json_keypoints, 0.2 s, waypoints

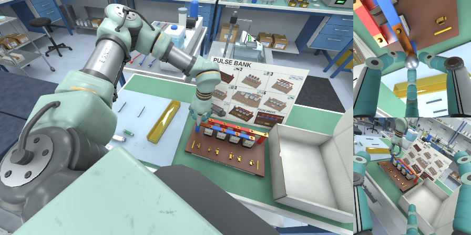R 279 -276 332, 52 84 -12, 84 -53 -11, 142, tips 0 -82 147, 71 41 147, -71 41 147. L 465 224 107, 0 0 -100, -90 -43 0, 27, tips 0 21 146, 19 -10 147, -19 -11 147. Base. Head 39 51. Camera 84 47 633, 49 39 -78, 62 -78 0
{"right": {"points": [215.9, -377.6, 346.0, 210.8, -232.9, 340.9, 346.7, -319.6, 323.2], "thumb": [0.0, -81.8, 146.7], "index": [70.7, 40.8, 146.7], "middle": [-70.7, 40.8, 146.7]}, "left": {"points": [465.0, 223.6, 227.0, 443.8, 213.7, 106.9, 486.3, 233.8, 107.0], "thumb": [0.0, 21.5, 146.1], "index": [18.7, -9.7, 147.2], "middle": [-18.9, -11.3, 146.5]}, "base": [0.0, 0.0, 0.000], "head": [0.674, 0.893]}

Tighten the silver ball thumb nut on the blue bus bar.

{"right": {"points": [216.0, -377.4, 346.0, 210.9, -232.8, 340.8, 346.7, -319.5, 323.3]}, "left": {"points": [465.5, 223.8, 226.8, 452.2, 202.5, 106.7, 478.4, 245.5, 106.8], "thumb": [0.0, 23.3, 146.1], "index": [19.1, -11.3, 146.1], "middle": [-20.5, -12.0, 146.7]}}
